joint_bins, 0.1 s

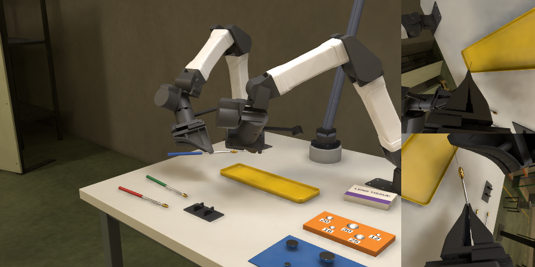R joints 10 9 118 24 50 59, 390 -103 97, 25 70 -67, 52 49 70, 4. L joints 33 27 87 56 43 -1, 309 -12 96, -30 -67 -67, 50 49 -71, 0. Camera 1141 833 498, -58 -76 -28, -79 62 -4

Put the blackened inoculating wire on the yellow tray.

128 128 128 128 128 128 0 128 124 133 127 128 127 0
